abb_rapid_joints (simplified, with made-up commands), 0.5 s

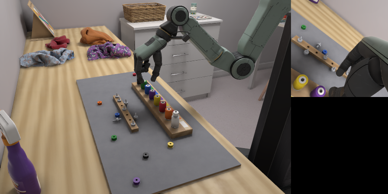R joints 13 13 120 10 -96 -12, 601 -68 122, 2 0 -100, 100 6 2, 15, tips 19 32 149, 21 79 150, 8 52 89, -13 48 80. Torso joints 617. Camera 866 746 512, -26 -83 -48, -95 30 0
MoveAbsJ [13.5,13.3,119.7,10.3,-96.1,-12.3], v10, fine, tool0;
g_MoveTo 14.9;
Set_thumb [19.3,31.7,148.5];
Set_index [20.7,79.3,150.0];
Set_middle [8.1,52.1,88.5];
Set_ring [-13.5,47.9,79.5];
Set_torso [617.0];

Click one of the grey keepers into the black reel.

MoveAbsJ [16.9,23.8,96.1,12.3,-84.0,-17.6], v300, fine, tool0;
g_MoveTo 5.4;
Set_thumb [19.5,36.2,148.6];
Set_index [20.8,74.0,150.3];
Set_middle [7.9,53.1,89.4];
Set_ring [-13.5,49.1,79.9];
